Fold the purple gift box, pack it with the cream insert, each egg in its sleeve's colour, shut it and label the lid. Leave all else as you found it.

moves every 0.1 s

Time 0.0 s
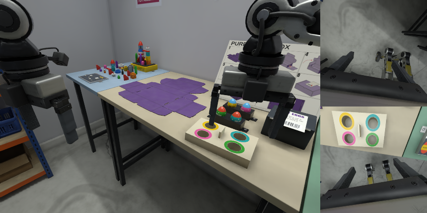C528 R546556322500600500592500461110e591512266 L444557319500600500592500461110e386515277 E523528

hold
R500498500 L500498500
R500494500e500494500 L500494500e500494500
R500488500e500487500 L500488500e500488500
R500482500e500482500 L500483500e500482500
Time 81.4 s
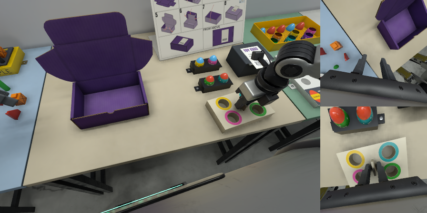C557 R569614321496599513594500533020e625531274 L404587308530593521583486445040e374529226 E483557

R500500500500500500496
hold
R500500500500500500496
hold
R500500500500500500497
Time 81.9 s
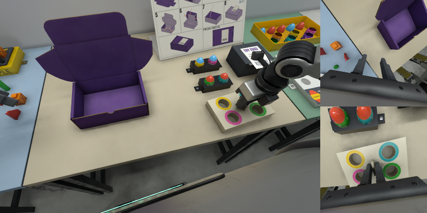C557 R569614321496599513594500533008e625531274 L404587308530593521583486445040e374529226 E483557

hold
R500500500500500500497
hold
hold
R500496500
R498479501
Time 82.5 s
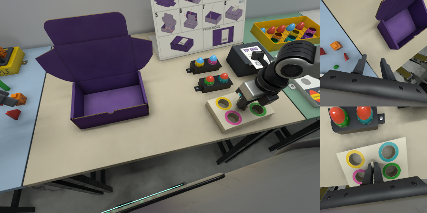C557 R569613321496599513594500533005e625531274 L404587308530593521583486445040e374529226 E483557

R494463501500501500506
R481464502
R466474503500502500500
R455483505500502500500
R451487506500503500500e476512548
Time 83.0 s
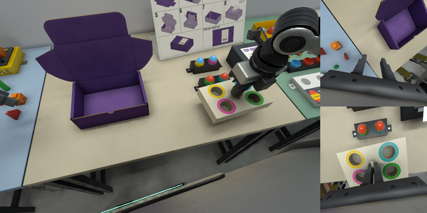C557 R556598322496599514595500531005e622533281 L404587308530593521583486446040e374529226 E483557

R449489506500503500500e470509550
R449489506500503500500e466508548
R449490505500502501500e461509544
R449490505500502501500e457506541
R448492504500502501500e453503538
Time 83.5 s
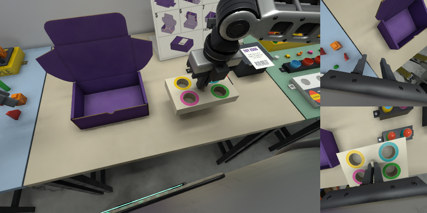C557 R529593325497599514597500526005e602538306 L404588308530593521583486446040e374529226 E483557

R448494503500502500500
R448497502
R448499502
R448500502
R447501502
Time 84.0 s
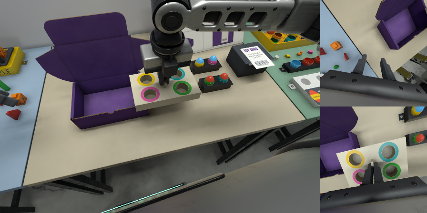C557 R502591326497599513597499524005e575540321 L404587308530593521583486446040e374529226 E483557

R447501501
R447501501
R448501502e448499502
R448501502e451496499
R448501501
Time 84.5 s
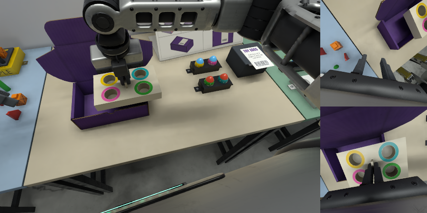C557 R474592327497599513597499524005e547540323 L404588308530593521583486445040e374529226 E483557

R451502501
R469501501
R489500501
hold
hold
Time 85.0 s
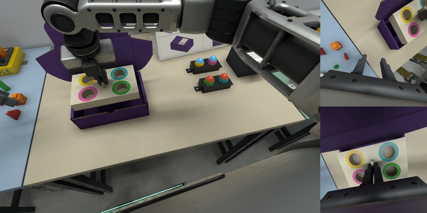C557 R460592327497599514597500524005e534540321 L404587308530593521583486445040e374529226 E483557

hold
hold
R501500499
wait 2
R500499500
hold
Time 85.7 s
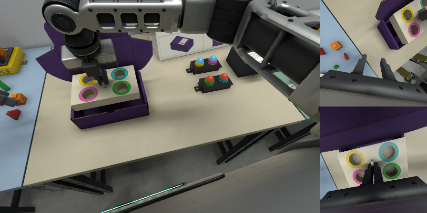C557 R460592327497599514597500524005e534540321 L404588308530593521583486445040e374529226 E483557

hold
R500515500
R500530500
R500537501
R500534501
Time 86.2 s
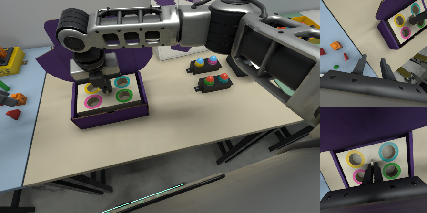C557 R460604327497599514597500524005e534545320 L404588308530593521583486445040e374529226 E483557

R500528500
R500522500
R500515500e500503499
R500510500e500502499
R500505500e500500500
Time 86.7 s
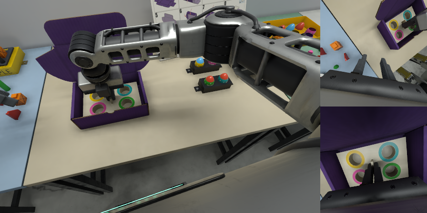C557 R460613327497599514597500524005e534550319 L404588308530593521583486445040e374529226 E483557

R500502500500500500519e500500500
Re500501500
hold
hold
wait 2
R500499500500500500506
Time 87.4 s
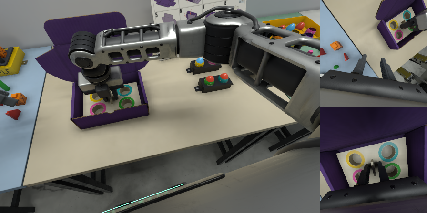C557 R460613327497599514597500524024e533550319 L404587308530593521583486445040e374529226 E483557

R500489500
R501477500500500500507
R506468502
R514467504500500500505
R528477507499500500500
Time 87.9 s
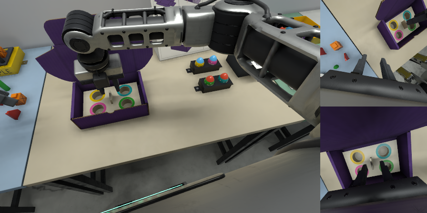C557 R463601328497599514597500524036e537545321 L404587308530593521583486445040e374529226 E483557

R541491510498500500505e540493508
R548498513
R550498513499500499505
R550498512
R549499513498500499500
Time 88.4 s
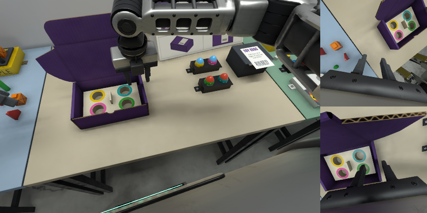C557 R487598334497599512597500524046e561543323 L404588308530593521583486445040e374529226 E483557

R548500515
R548501516e542494491
R548501517
R548502517
R548503514
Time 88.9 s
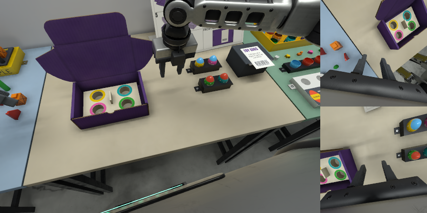C557 R513599343497599511597500524046e584541317 L404588308530593521583486445040e374529226 E483557

R549505511
R549506508500501500500
R550507505
R550507504
R547506503
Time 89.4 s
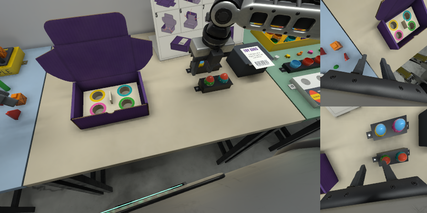C557 R539602347497599511597500524046e603540305 L404587308530593521583486445040e374529226 E483557

R529504502e517493485
R511501501
R501500501
hold
hold
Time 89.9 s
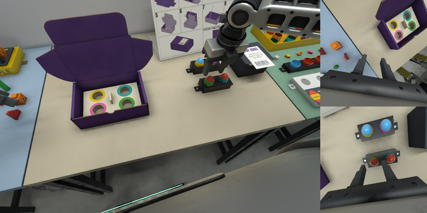C557 R547603347497599511597500524046e607538301 L404588308530593521583486446040e374529226 E483557

hold
R501519500
R502535500500500500497
R502531500
R501515501
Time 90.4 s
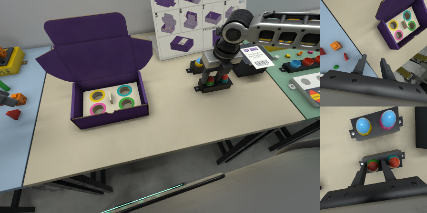C557 R548613347497599510597500524043e606541302 L404588308530593521583486445040e374529225 E483557

R500505500
R500502500
hold
R500500500500500500497
hold
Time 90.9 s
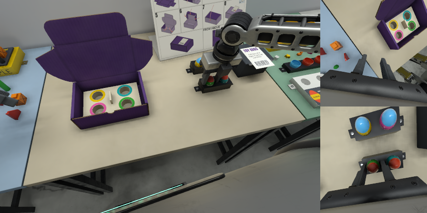C557 R548614348497599511597500524040e606542302 L404588308530593521583486445040e374529226 E483557

R500500500500500500497
hold
R500500500500500500497
hold
R501500500500501500497
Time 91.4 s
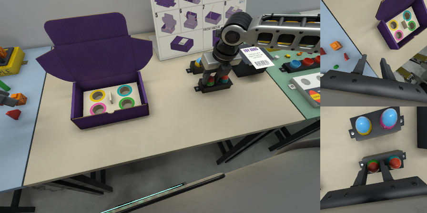C557 R547614348497599511597500524035e606542302 L404588308530593521583486445040e374529226 E483557

hold
R501496500
R500477500
R498458500
R486457499
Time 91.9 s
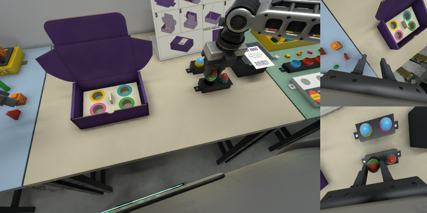C557 R547603348497599511597500523035e607539301 L404588308530593521583486445040e374529226 E483557

R473469498
R458481497500499499500e475498523
R449489496e466498528
R446494493500499500500
R447495490
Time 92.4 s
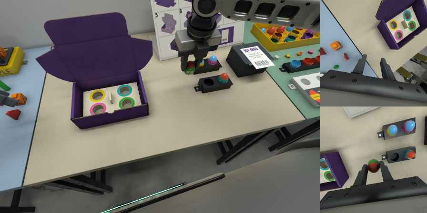C557 R523595345498599511597500524035e594538312 L404588308530593521583486445040e374529226 E483557

R448496484
R450497479
R452499474
R453499473e460503512
R453500472e457502510
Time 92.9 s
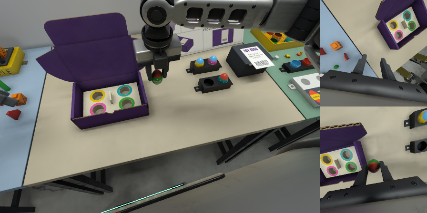C557 R497594333498599511597499524035e572540321 L404588308530593521583486445040e374529226 E483557

R452500473e454501508
R450501477e451501505
R452505483
R466520490
R481533495
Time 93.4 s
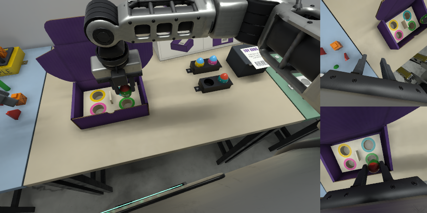C557 R475599323498599511597499524035e549542323 L404588308530593521583486445040e374529226 E483557

R493525498
R498510499
hold
hold
R500507501
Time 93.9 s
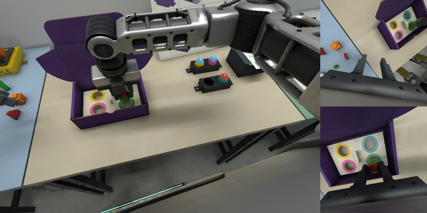C557 R473604323497599511597500524035e547546322 L404588308530593521583486445040e374529226 E483557

R500515501
R500519500
R500518500
R500514500
R500510500
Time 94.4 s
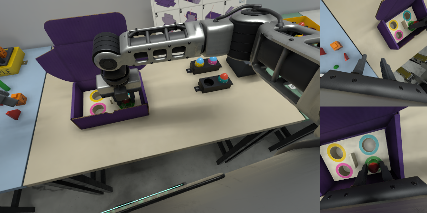C557 R473613323498599511597500524035e546550321 L404588308530593521583486445040e374529226 E483557

R500505500
R500501500500500500511
R500500500
hold
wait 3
R500496500
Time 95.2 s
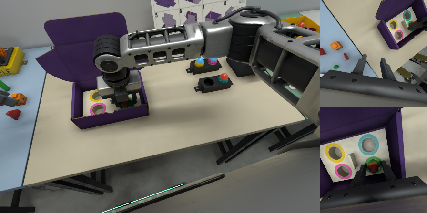C557 R473613323498599511597500524046e546551321 L404588308530593521583486445040e374529226 E483557

R501478500
R505460501e506478506
R519463505502500501500
R536478509504500501500
R548490513505500501500
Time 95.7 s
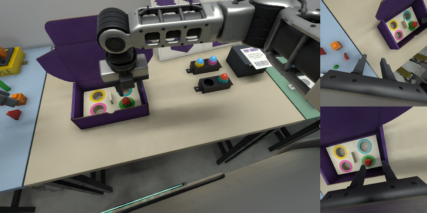C557 R481600325496599514597500524046e555544323 L404588308530593521583486445040e374529226 E483557

R552495516505500501500
R551499520504500501500
R548500525503500500500e549491489
R546501530
R545501532
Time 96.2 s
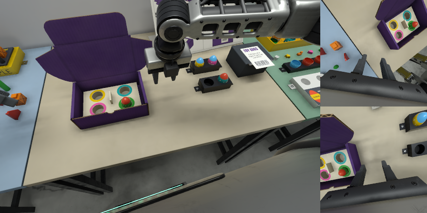C557 R507598337495598520597500524046e582540318 L404588308530593521583486445040e374529226 E483557

R547503528
R550504522
R553505514
R554504509
R555504507500501500500
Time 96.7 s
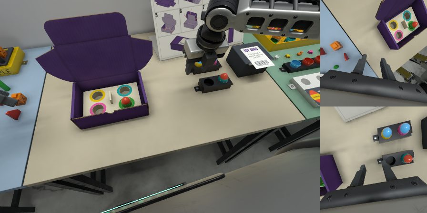C557 R534600347495598520597500524046e602538306 L404587308530593521583486445040e374529226 E483557

R555505508
R556505508
R552505507
R533503504
hold
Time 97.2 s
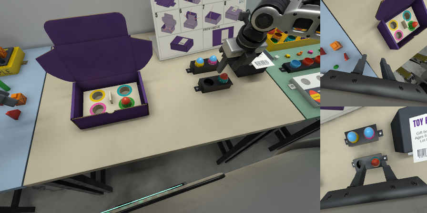C557 R560603351495598520597500524046e615536292 L404587308530593521583486445040e374529226 E483557

R500500500
hold
R500503500
R501518501e499500502
R502533501500500500497
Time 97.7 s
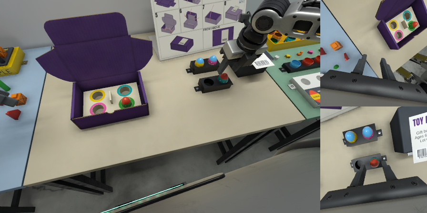C557 R561606351495598520597500524046e615536292 L404588308530593521583486445040e374529226 E483557

R502529500
R501517499
R500506500
hold
hold
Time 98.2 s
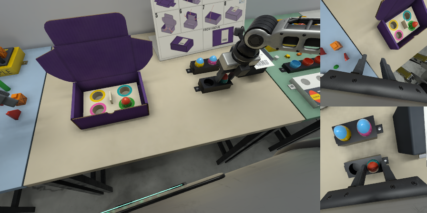C557 R561614351495598520597500524043e614538293 L404588308530593521583486445040e374529226 E483557

R500500500500500500497
hold
R500500500500500500497
hold
R500499500500500500497
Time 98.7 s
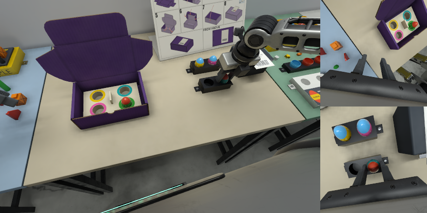C557 R561614351495598520597500524037e614538293 L404588308530593521583486445040e374529226 E483557

hold
R500496500
R500477500
R498458500500500500497
R486458498
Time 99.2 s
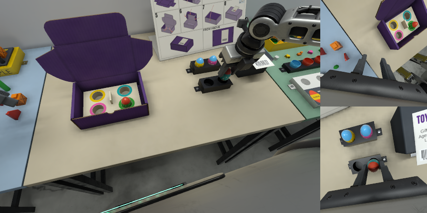C557 R561605351495598520597500523035e615536292 L404588308530593521583486445040e374529226 E483557

R472470496500500500500
R458483495
R449492494e476501529
R445496494
R444496493500499500500
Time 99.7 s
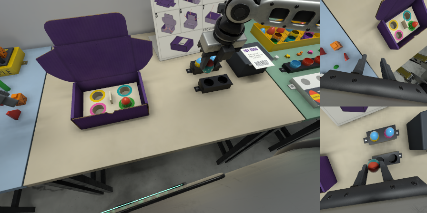C557 R539596348495598520597500523035e605536304 L404588308530593521583486446040e374529226 E483557

R444496492
R445496492
R446497491
R446498489e456502522
R446499488e454501519
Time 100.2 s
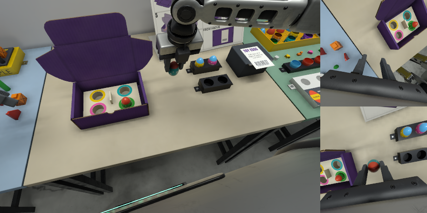C557 R510594343495598520597500524035e583538318 L404588308530593521583486446040e374529226 E483557

R446499487e451501516
R446499487e450503512
R446499488e449503508
R445501492e447502504
R449506497e450503500
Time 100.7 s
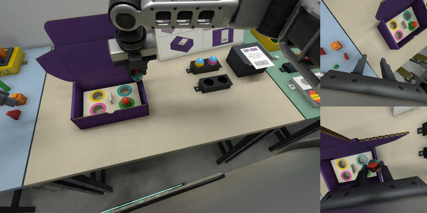C557 R481594337495598520597500524035e555539324 L404588308530593521583486446040e374529226 E483557

R463520500e464509497
R480532500
R493525500
hold
R500501501
